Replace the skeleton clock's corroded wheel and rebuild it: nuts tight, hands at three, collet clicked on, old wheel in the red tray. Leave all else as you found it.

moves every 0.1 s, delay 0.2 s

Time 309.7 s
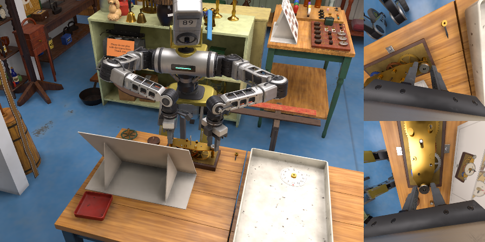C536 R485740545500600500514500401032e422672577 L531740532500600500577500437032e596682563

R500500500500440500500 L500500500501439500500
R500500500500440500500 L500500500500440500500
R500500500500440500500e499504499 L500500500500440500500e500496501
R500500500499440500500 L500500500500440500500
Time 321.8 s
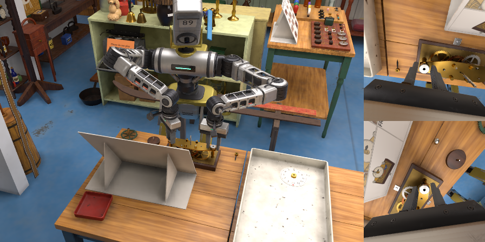C536 R485740545500600500435500576032e427661580 L531740532500600500401500511032e596684563

R500500500500440500500e495509498 L500500500500440500500e501497499
R500500500500440500500 L500500500500440500500
R500500500500440500500 L500500500500440500500
R500501500500440500500 L500501500500440500500e499496500
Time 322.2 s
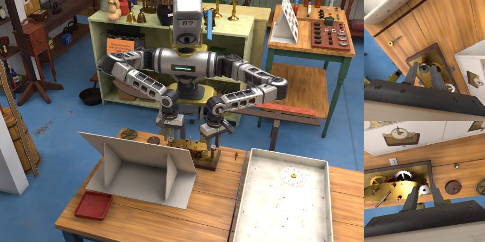C536 R485740545500600500400500497032e424666578 L531740532500600500429500429032e596683563

R500500500500440500500 L500500500500440500500
R500500500500440500500 L500499500500440500500
R500500500500440500500e497507499 L500500501500440500500
R500500500500440500500 L500500500500440500500
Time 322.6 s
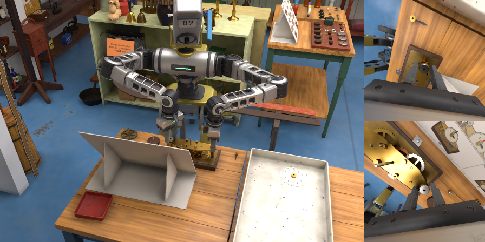C536 R485740545500600500440500420032e422671577 L531740532500600500511500401032e596683563

R500500500500440500500 L500500500500440501500e499497500
R500501500500440500500 L500500500500440501500
R500500500500440500500 L500500500500440500500
R500500500500440500500 L500500500501439500500e499496500
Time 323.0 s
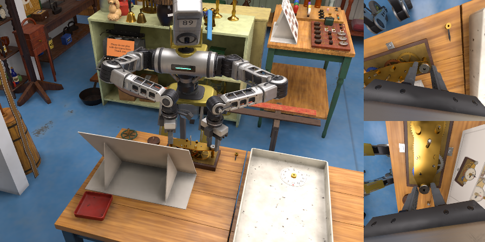C536 R485740545500600500524500403032e421674577 L531740532500600500584500446032e596682563

R500500500500440500500 L500500500501439500500
R500500500500442500500e500504499 L500500500500442500500
R500500500500451500500 L500500500500452500500
R500500500500463501468 L500500500500464500468
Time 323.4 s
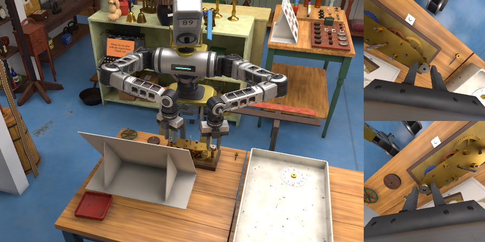C536 R485740545500600500591500458032e420677576 L531740532500600500595500532032e596681563

R500500500500480501500 L500500500500479500500
R501500500500493500500
R500500500
R500500500500504500500 L500500500500504500500
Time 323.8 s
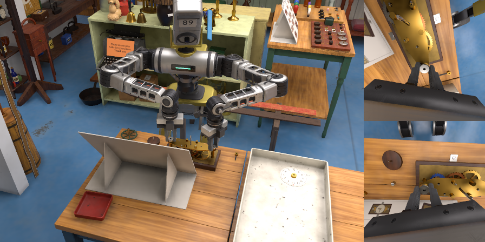C536 R485740545500600500600500502023e421678576 L531740532500600500571500570023e596681563

R500500500500525500500 L500500500500525500500
R500500500500546500500 L500500500500546500500e500500500
R500500500500556500500 L500500500500556500500
R500500500500558500500e502492501 L500500500500558500500
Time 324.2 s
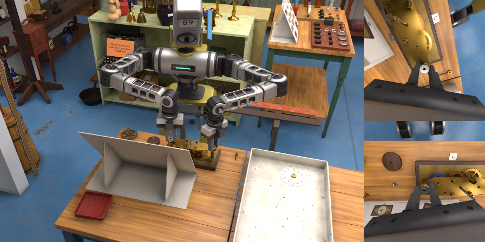C536 R485740545500600500597500478022e421677576 L531740532500600500586500550022e596681563

R500500500500559500500 L500500500500559500500
R500500500500559500500 L500500500500559500500e500501500
R500500500500559500500 L500500500500559500500
R500500500500559500500 L500500500500559500500
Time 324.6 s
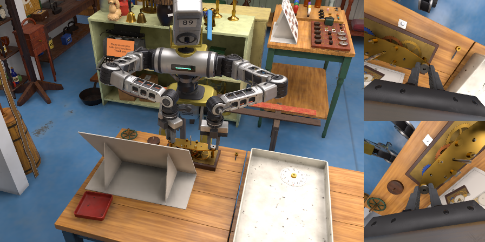C536 R485740545500600500546500411022e422674577 L531740532500600500594500467022e596682563

R500500500500558500500e502490502 L500500500500558500500e500501500
R500500500500558500500 L500500500500558500500
R500500500500559500500 L500500500500559500500
R500500500499559500500 L500500500500559500500e500501500
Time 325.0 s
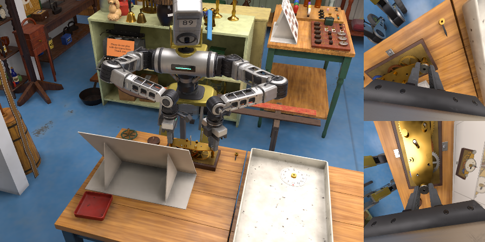C536 R485740545500600500462500407022e423670577 L531740532500600500536500407022e596683563

R500500500500558500500 L500500500500558500500
R500500500500556500500 L500500500500556500500
R500500500500543500500 L500500500500543500500
R500500500500528500500e502492502 L500500500500529500500
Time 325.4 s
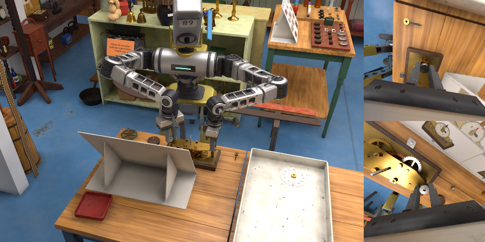C536 R485740545500600500405500469022e424667578 L531740532500600500452500412022e596684563

R500500500500521500500 L500500500500521500500
R500500500500520500500 L500500500500520500500
R500500500500520500500 L500500500500520500500e500499500
R500500500500520500500 L500500500500520500500
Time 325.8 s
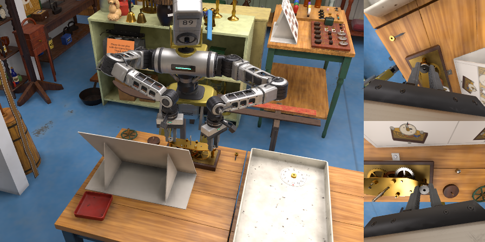C536 R485740545500600500401500512022e425665579 L531740532500600500420500440022e596684563

R500500500500521500500 L500500500500520500500
R500500500500521500500 L500500500500520500500
R500500500500520500500 L500500500500521500500
R500500500500520500500 L500500500500520500500
